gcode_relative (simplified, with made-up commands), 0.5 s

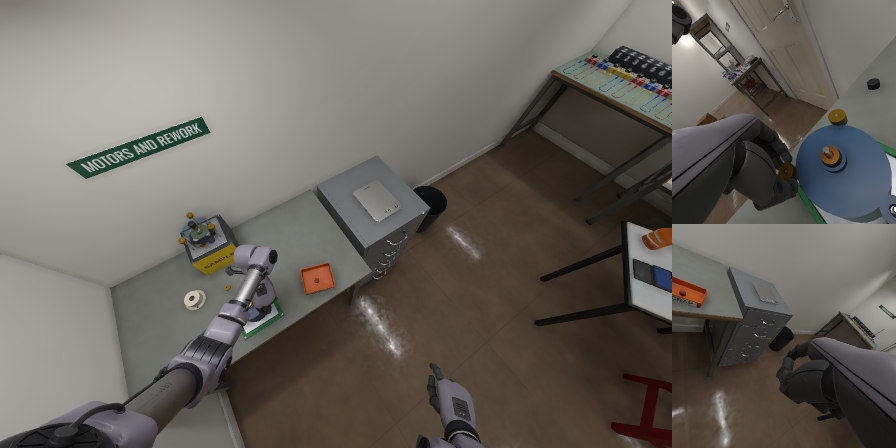R 231 -251 246, 0 -1 -100, 100 0 0, 0, tips 32 78 94, 26 110 121, 5 41 64, -11 37 59, -27 36 54. L 320 331 105, 0 0 -100, 81 59 0, 21, tips 14 -30 124, 22 -65 125, 5 -65 126, -12 -43 56, -28 -40 51. Base. Camera 223 21 1019, 47 15 -87, 31 -95 0

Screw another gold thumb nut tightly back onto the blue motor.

T2 G91 G1 X-0.8 Y-1.3 Z-0.6 A0.1 B-0.3 C53.4 S31.6
T2 M100 (thumb) 0.0 8.1 1.2
T2 M100 (index) 1.2 -6.0 0.3
T2 M100 (middle) 0.0 -5.6 0.4
T2 M100 (ring) -0.1 1.1 5.4
T2 M100 (little) -0.4 0.5 3.4
